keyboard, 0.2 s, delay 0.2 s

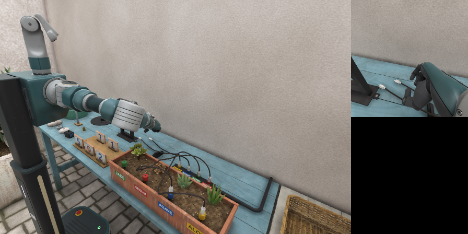R -136 550 1021, -34 84 42, 67 -9 73, 14, tips 17 26 106, 17 67 108, 7 43 74, -10 40 66, -21 39 60. Base. Camera 690, 2 40 92, 100 -6 0

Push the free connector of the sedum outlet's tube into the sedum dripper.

> d5 f39 w31 k4 e2 l1
